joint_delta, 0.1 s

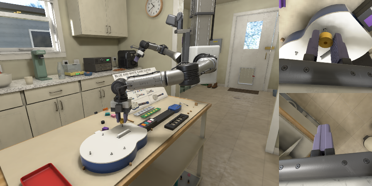R joints 136 72 -116 121 88 -76 -138, 480 -361 337, 52 2 -85, 10 -99 4, 0. L joints 88 54 -98 65 93 -81 86, 609 488 97, 0 0 -100, -97 26 0, 25. Torso joints 336. Base. Camera 568 1211 436, -7 -96 -27, -100 8 -3

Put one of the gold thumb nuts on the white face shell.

L493499500498499507499475 B500500500
